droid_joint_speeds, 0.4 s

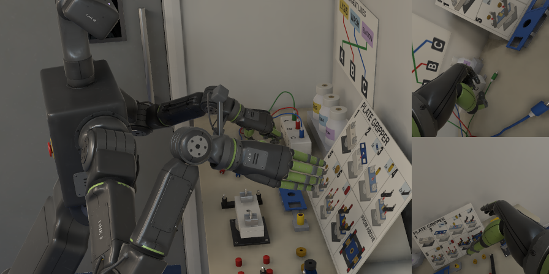R joints -21 61 68 139 -109 79 -89, 370 -392 345, 67 51 -54, 64 -77 5, 96, tips 15 -12 123, 21 106 124, 4 106 125, -13 107 122, -28 104 102. L joints 31 33 -37 115 16 -75 11, 530 169 66, 34 25 -91, -85 49 -18, 11, tips 17 -28 106, 17 -66 108, 7 -44 74, -10 -40 66, -22 -39 59. Torso joints 443. Base. Camera -58 -1398 967, 22 86 -46, 96 -28 -6

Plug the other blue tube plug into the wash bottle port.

[0.00, 0.00, 0.00, 0.00, 0.00, 0.00, 0.00, 0.00, 0.000, 0.000, 0.000, 0.000, 0.000, 0.000, 0.000, 0.000, 0.000, 0.000, 0.000, 0.000, 0.000, 0.000, 0.000, -0.34, 0.12, 0.40, 0.18, 0.73, -0.07, 0.32, 0.88, 0.000, 0.000, 0.000, 0.000, 0.000, 0.000, 0.000, 0.000, 0.000, 0.000, 0.000, 0.000, 0.000, 0.000, 0.000, 0.000, 0.000, 0.000, 0.000]
